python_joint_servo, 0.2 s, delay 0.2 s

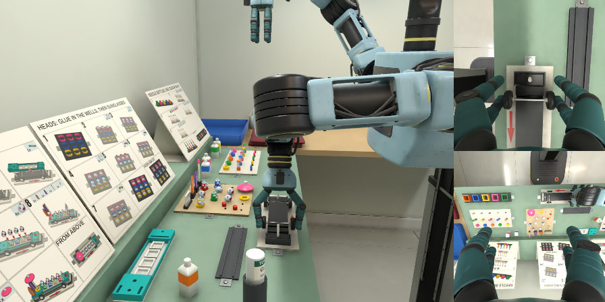R joints -21 144 52 80 139 -110 -56, 412 -236 498, 0 0 -100, 0 100 0, 112, tips 19 -66 131, 19 66 131, -19 66 131, -19 -66 131. L joints 90 17 -111 110 -96 88 96, 343 72 53, -1 31 -95, 100 2 -1, 76, tips 19 46 131, 19 -47 131, -19 -47 131, -19 47 131. Torso joints 671. Base. Camera 345 814 450, 16 -95 -28, -99 -16 -1
right.servo_j([-0.358, 2.521, 0.910, 1.393, 2.433, -1.924, -0.971])
right.gripper.move(0.112)
right.move_thumb(0.019, -0.066, 0.131)
right.move_index(0.019, 0.066, 0.131)
right.move_middle(-0.019, 0.066, 0.131)
right.move_ring(-0.019, -0.066, 0.131)
left.servo_j([1.569, 0.299, -1.938, 1.928, -1.669, 1.537, 1.668])
left.gripper.move(0.076)
left.move_thumb(0.019, 0.046, 0.131)
left.move_index(0.019, -0.047, 0.131)
left.move_middle(-0.019, -0.047, 0.131)
left.move_ring(-0.019, 0.047, 0.131)
torso.move(0.671)
base.move(0.000, 0.000, 0.000)

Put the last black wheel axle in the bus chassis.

left.servo_j([1.555, 0.297, -1.954, 1.924, -1.694, 1.522, 1.674])
left.move_index(0.019, -0.047, 0.132)
left.move_middle(-0.019, -0.039, 0.131)
left.move_ring(-0.019, 0.041, 0.131)
